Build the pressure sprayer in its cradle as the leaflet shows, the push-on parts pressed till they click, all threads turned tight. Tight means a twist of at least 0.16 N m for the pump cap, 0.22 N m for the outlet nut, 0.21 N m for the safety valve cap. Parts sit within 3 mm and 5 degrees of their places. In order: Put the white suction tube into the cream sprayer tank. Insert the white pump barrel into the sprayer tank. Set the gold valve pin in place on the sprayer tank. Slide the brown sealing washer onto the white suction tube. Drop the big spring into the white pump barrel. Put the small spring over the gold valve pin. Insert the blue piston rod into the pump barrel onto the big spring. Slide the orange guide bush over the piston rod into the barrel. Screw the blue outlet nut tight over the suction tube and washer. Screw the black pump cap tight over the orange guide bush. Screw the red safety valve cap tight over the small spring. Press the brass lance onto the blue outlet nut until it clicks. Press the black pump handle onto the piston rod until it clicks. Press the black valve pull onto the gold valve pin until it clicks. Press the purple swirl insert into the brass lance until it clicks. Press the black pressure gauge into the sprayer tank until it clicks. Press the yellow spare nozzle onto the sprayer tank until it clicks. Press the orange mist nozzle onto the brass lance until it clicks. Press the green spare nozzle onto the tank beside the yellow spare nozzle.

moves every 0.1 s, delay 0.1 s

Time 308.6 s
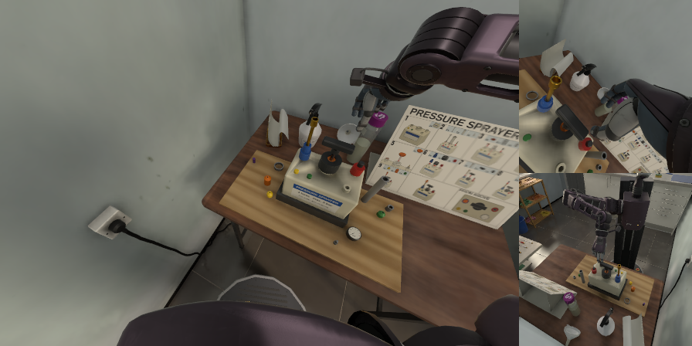C553 R549564340500600500526500596043t512511604i520567605m505567605r492533556l482533550e590515272

R447499528e453482536
R447500528e450483532
R446499527e449488530
R447500527
R448500527
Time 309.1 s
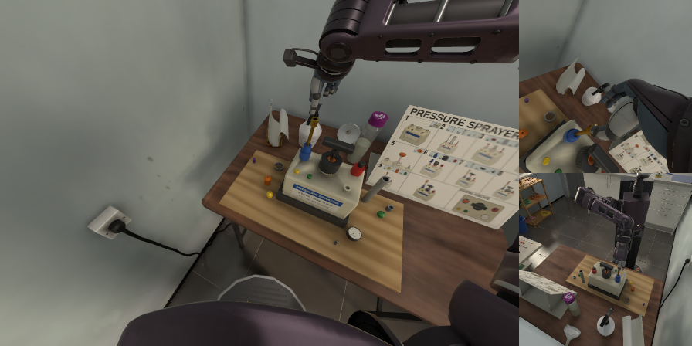C553 R526563352500600500526500596043t512511604i520567605m505566605r492533556l482533550e571509285

R447500527500500499500
R447503527
R448508526e445515521
R454520524e451520517
R462533520e461530517
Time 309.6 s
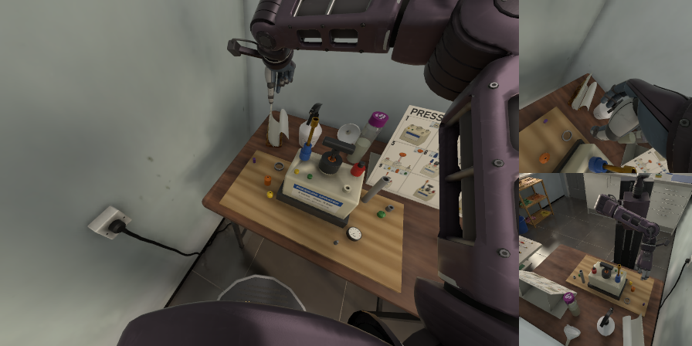C553 R501565366501600499527501596043t512511604i520567605m505566605r492533556l482533550e546514298

R474546514e477542518
R484554508e492550517
R493558504e500549513
R497559501e502545509
R499559499e500543507
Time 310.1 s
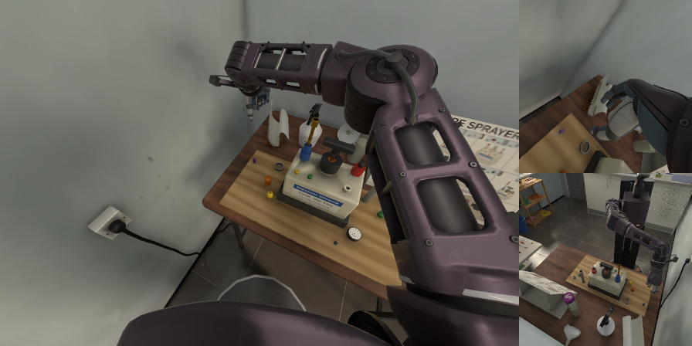C553 R489589372501600499526500596043t512511604i520567605m505566605r492533556l482533550e535537306

R499558499e502545503
R500559499
R500559499e498555498
R500555499e496556495
R500549499e496551491
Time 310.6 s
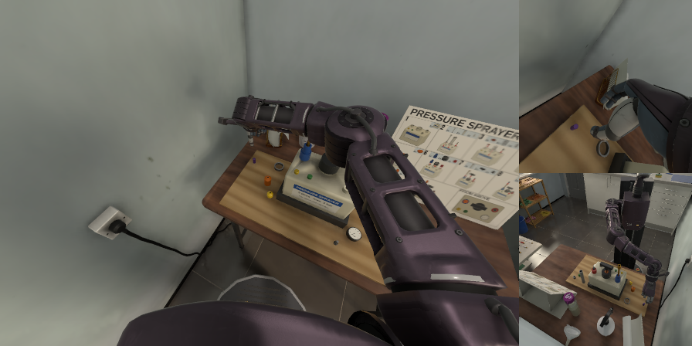C553 R489615372501600500526500597043t512511604i520567605m505566605r492533556l482533550e535555307

R500535499e494534493
R500518499
R500504499
hold
hold
